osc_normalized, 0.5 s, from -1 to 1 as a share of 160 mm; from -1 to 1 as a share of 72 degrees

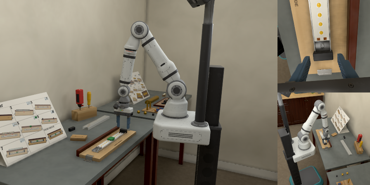R 374 13 65, 0 0 -100, 97 -23 0, 57. Base. Camera 35 1494 587, 16 -97 -20, -98 -17 3

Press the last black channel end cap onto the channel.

[0.677, 0.000, 0.214, 0.001, -0.002, 0.408, -0.16, 0.000, 0.000, 0.000]
